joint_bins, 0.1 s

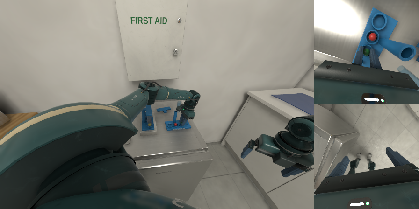R joints 65 11 -60 82 58 -106 40, 512 -32 1005, 8 2 -100, 30 -95 1, 110. L joints 78 38 -98 53 -89 84 -6, 541 361 891, -19 7 -98, 37 93 0, 20. Torso joints 467. Base. Head 51 36. Camera 84 68 1411, 51 63 -58, 78 -63 0

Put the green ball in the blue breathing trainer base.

128 128 128 128 128 128 128 255 128 128 128 128 128 128 128 80 128 128 128 128 128 128
